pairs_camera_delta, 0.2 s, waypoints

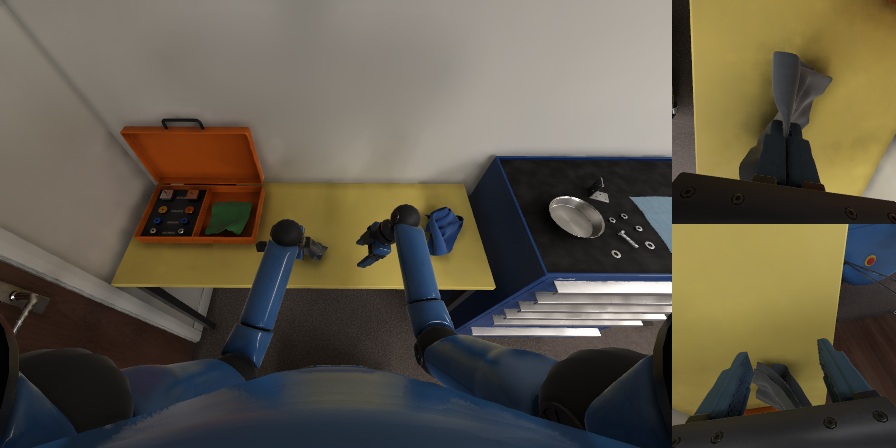R 84 94 893, -44 48 76, -1 84 -54, 69. L -117 76 889, 0 23 97, 0 -97 23, 6. Base. Head 0 57. Camera 887, 0 -54 -84

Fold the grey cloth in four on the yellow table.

R: position x=+0 y=+0 z=+0 | L: position x=-1 y=+21 z=-2 rotation rx=+7.0 ry=+0.0 rz=+0.0 grip=-1 | base forward=+0 left=+0 turn_left=+0.0
